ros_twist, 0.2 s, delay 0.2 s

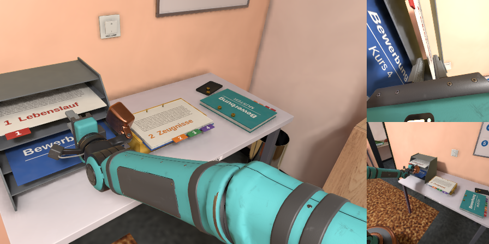R 894 -43 210, 100 -10 0, 0 0 100, 26. Base. Camera 270 199 641, 56 -61 -56, -70 -71 8

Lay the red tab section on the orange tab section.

twist: {linear: {x: 0.017, y: -0.001, z: -0.002}, angular: {x: 0.00, y: 0.00, z: 0.00}}
gripper: {position: 0.026}
cmd_vel: {linear: {x: 0.000, y: 0.000}, angular: {z: 0.00}}
